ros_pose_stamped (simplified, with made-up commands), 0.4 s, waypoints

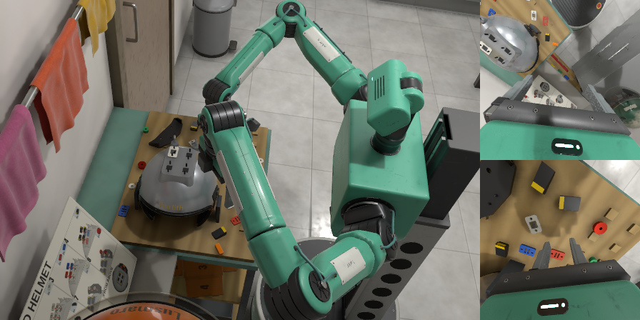R 535 -225 66, -1 1 -100, -76 -65 0, 39. L 462 238 415, -1 0 -100, -62 79 1, 110. Base. Camera 388 966 1350, 3 -66 -75, -98 -15 10
right_pose: {position: {x: 0.5354, y: -0.2253, z: 0.0662}, orientation: {x: -0.909, y: 0.418, z: 0.005, w: 0.002}}
right_gripper: {position: 0.0391}
left_pose: {position: {x: 0.4621, y: 0.2384, z: 0.4154}, orientation: {x: 0.327, y: -0.945, z: -0.002, w: 0.003}}
left_gripper: {position: 0.1100}
base: {forward: 0.0000, left: 0.0000, turn_left: 0.000}

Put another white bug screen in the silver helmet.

right_pose: {position: {x: 0.5859, y: -0.2223, z: 0.0798}, orientation: {x: -0.923, y: 0.386, z: 0.007, w: 0.001}}
left_pose: {position: {x: 0.4620, y: 0.2388, z: 0.4155}, orientation: {x: 0.327, y: -0.945, z: -0.002, w: 0.003}}
base: {forward: 0.0000, left: -0.0001, turn_left: 0.000}
